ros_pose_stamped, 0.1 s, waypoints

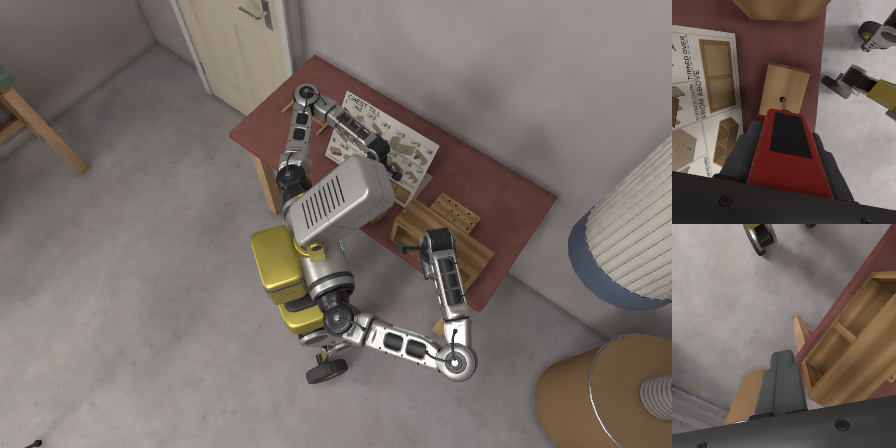R 329 -143 351, 0 0 -100, 22 98 0, 0. L 333 250 215, 0 0 -100, -94 -34 0, 42. Base. Camera -41 -480 1580, 13 41 -90, 94 -33 -2
right_pose: {position: {x: 0.3292, y: -0.1427, z: 0.3511}, orientation: {x: -0.112, y: -0.994, z: 0.002, w: 0.001}}
right_gripper: {position: 0.0000}
left_pose: {position: {x: 0.3331, y: 0.2499, z: 0.2151}, orientation: {x: -0.819, y: 0.574, z: -0.001, w: 0.001}}
left_gripper: {position: 0.0418}
base: {forward: 0.0000, left: 0.0000, turn_left: 0.000}

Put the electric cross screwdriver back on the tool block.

right_pose: {position: {x: 0.3290, y: -0.1432, z: 0.3509}, orientation: {x: -0.106, y: -0.994, z: -0.002, w: -0.004}}
left_pose: {position: {x: 0.3369, y: 0.2515, z: 0.2160}, orientation: {x: -0.816, y: 0.579, z: 0.005, w: 0.002}}
left_gripper: {position: 0.0319}
base: {forward: 0.0001, left: -0.0001, turn_left: 0.000}
